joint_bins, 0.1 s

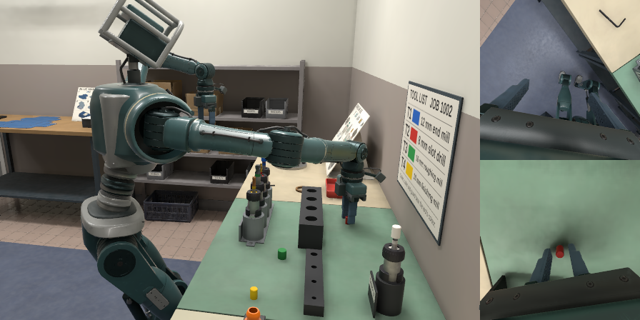R joints 83 40 -95 58 -89 79 34, 583 -340 22, 0 0 -100, -28 -96 0, 31. L joints -27 127 41 126 122 -78 54, 341 239 231, 0 0 -100, 0 -100 0, 110. Torso joints 395. Base. Camera -183 -1179 512, 41 87 -27, 90 -43 0

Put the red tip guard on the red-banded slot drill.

128 128 128 128 128 128 128 73 128 128 128 128 128 128 128 255 128 128 128 128
